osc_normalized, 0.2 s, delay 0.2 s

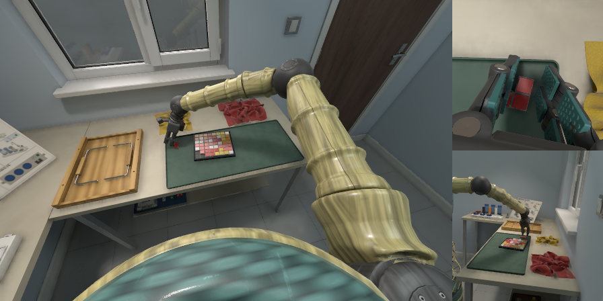R 836 152 50, 8 41 -91, 98 -20 -1, 33. Camera 127 -16 700, 65 -13 -75, -20 -98 0

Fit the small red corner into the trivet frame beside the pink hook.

[0.004, 0.004, -0.016, 0.000, 0.004, -0.001, 0.75]
